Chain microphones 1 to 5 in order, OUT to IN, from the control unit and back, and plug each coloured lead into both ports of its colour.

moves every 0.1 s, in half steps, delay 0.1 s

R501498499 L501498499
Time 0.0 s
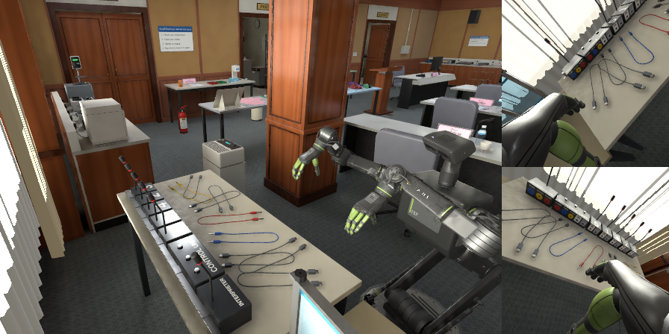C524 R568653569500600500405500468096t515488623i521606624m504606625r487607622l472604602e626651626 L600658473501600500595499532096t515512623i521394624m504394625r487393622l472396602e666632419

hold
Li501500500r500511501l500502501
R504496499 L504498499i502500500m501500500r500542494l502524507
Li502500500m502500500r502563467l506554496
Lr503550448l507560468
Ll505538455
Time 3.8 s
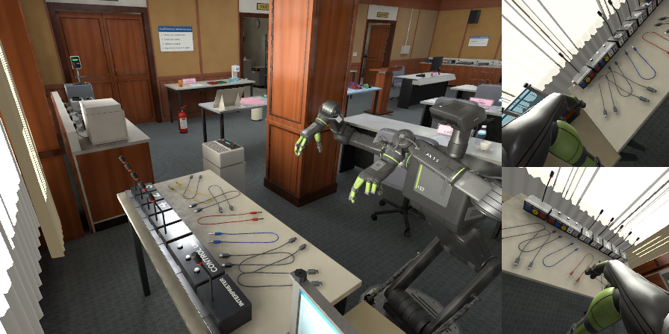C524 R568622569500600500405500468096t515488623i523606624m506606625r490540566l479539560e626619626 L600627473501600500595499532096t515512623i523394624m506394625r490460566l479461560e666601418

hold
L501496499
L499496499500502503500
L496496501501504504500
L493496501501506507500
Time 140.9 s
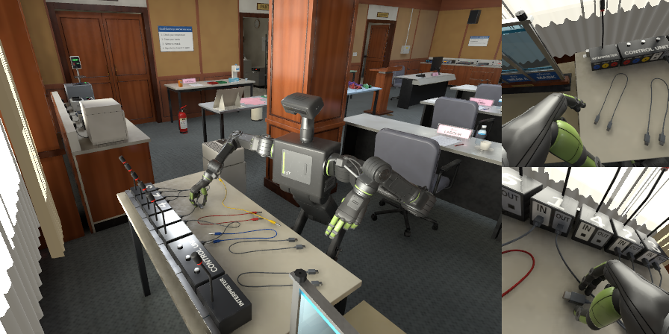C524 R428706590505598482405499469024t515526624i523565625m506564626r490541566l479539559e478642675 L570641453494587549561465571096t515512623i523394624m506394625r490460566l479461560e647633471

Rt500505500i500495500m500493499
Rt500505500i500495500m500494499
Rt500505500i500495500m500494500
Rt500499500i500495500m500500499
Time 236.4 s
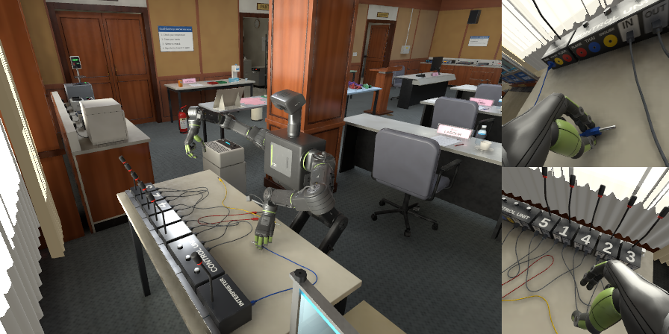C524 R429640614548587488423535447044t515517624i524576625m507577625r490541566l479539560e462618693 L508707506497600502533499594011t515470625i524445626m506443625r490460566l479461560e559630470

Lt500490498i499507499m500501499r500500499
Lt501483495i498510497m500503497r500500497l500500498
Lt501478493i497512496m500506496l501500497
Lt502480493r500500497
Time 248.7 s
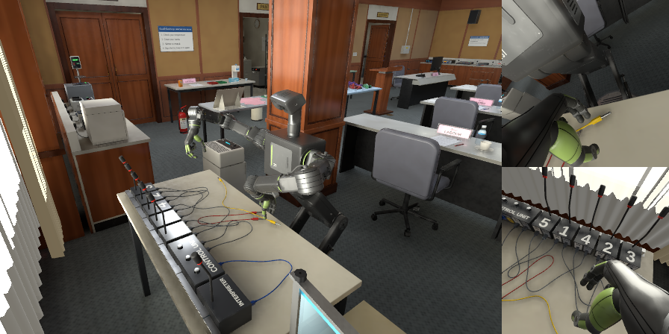C524 R429640614548587488423535447044t515517624i524576625m507577625r490541566l479539560e462618693 L520692544503600498449499414045t515483624i524423625m506423625r490460566l479461560e550614475

L518526524
L511514511501498501500
hold
L504500499
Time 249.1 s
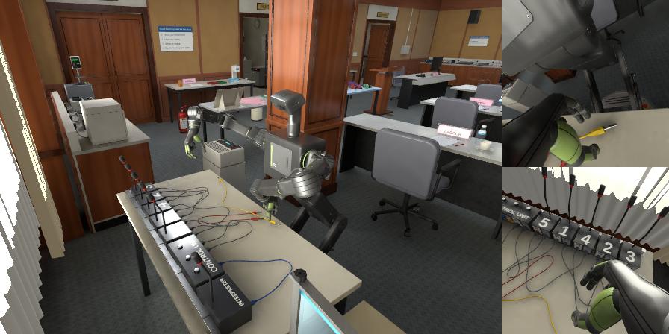C524 R429641614548587488423535447044t515517624i524576625m507577625r490541566l479539560e462618693 L524698550503600498456500410045t515483624i524423625m506423625r490460566l479461560e548616476

hold
hold
hold
L500514506500504500500t500494500i500505500m500505500
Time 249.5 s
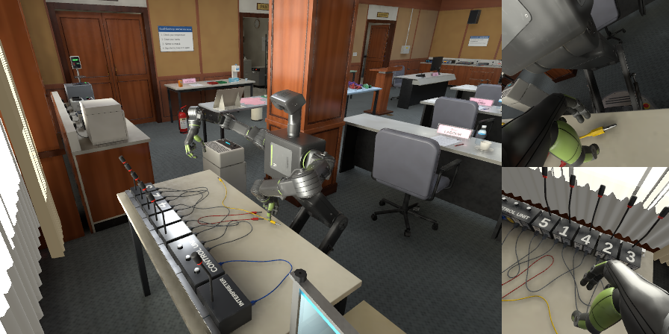C524 R429640614548587488423535447044t515517624i524576625m507577625r490541566l479539560e462618693 L524698550503600499456500410045t515483624i524423625m506423625r490460566l479461560e548617475

L501530510500506500500
L501536510500506500500t500495500i500505500m500505500
L501534507t500496500i500505500m500505500
L503524503t500496500i500505500m500505500
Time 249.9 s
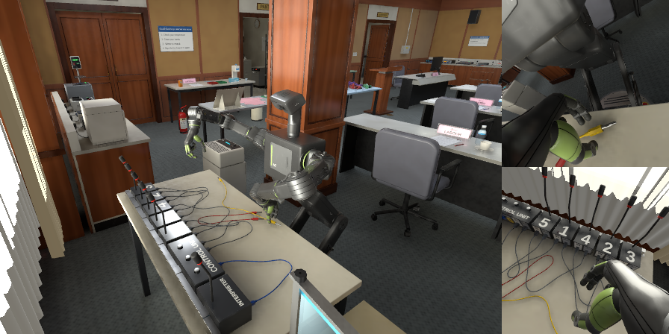C524 R429640614548587488423535447044t515517624i524576625m507577625r490541566l479539560e462618693 L524706552503600498453500412032t515477625i524430625m506429625r490460566l479461560e543621477

L503512500t500496500i500505500m500505500
L503504500t500495500i500505500m500505500
Lt500495500i500505500m500505500
Lt500494500i500505500m500505500
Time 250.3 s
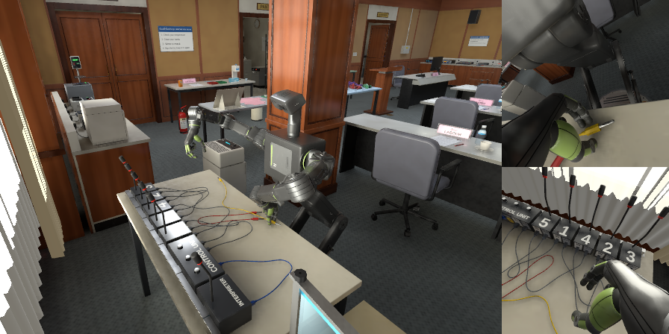C524 R429640614548587488423535447044t515517624i524576625m507577625r490541566l479539560e462618693 L524707552503600498453500412023t515474625i524435625m506435625r490460566l479461560e542622477

Lt500494500i500505500m500505500
Lt500493499i500505500m500505500
Lt500493499i500505500m500505500
Lt500494500i500506500m500505500
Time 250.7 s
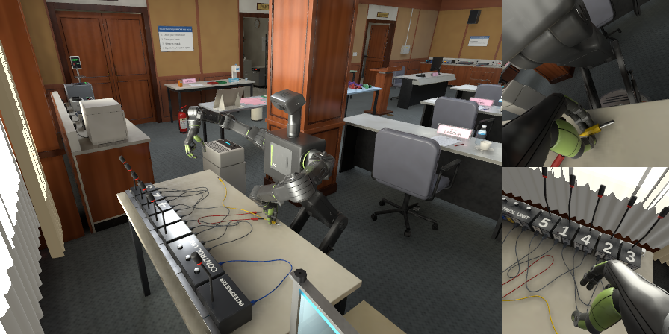C524 R429640614548587488423535447044t515517624i524576625m507577625r490541566l479539560e462618693 L524707552503600498453500412011t515468625i524441626m506442625r490460566l479461560e542622477

Lt500499500i500501500m500505500
Lt500495498i499503499m500501499r500500499
L503502497t501488495i498505497m500503497r500500497l500500498
Lt501481493i498508496m500506496l501500497
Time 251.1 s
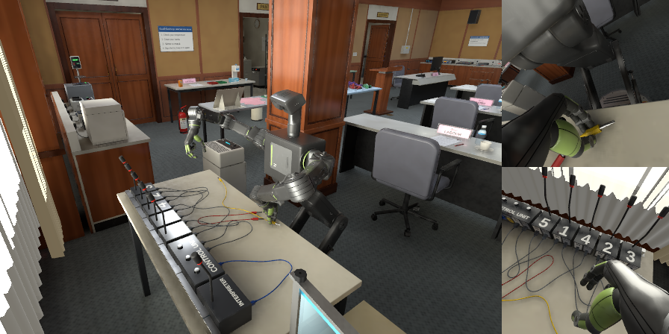C524 R429640614548587488423535447044t515517624i524576625m507577625r490541566l479539560e462618693 L524707552503600498453500412009t515468625i524443626m506444625r490460566l479461559e542622477

Lr500500497
L503496497i499509497m499507497r500500497l501499497
L501480487r500500497
L499458470500504500500r500500497l500500498
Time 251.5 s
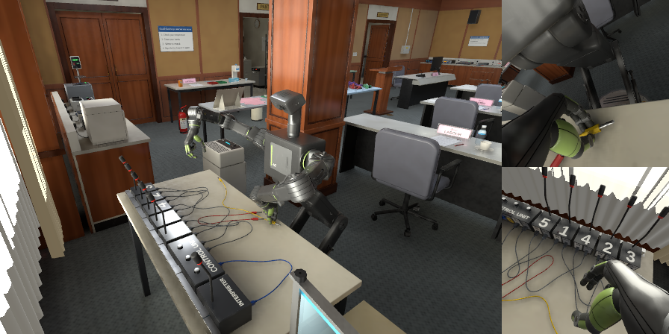C524 R429640614548587488423535447044t515517624i524576625m507577625r490541566l479539560e462618693 L524707551503600498453500412007t515466624i524443625m506444625r490460562l479460556e543622477

L498442446500522500500r500500497l500500498
L496436425500540500500
L495446409500554500500r500499498l500499498
L494464400500562500500e511480500
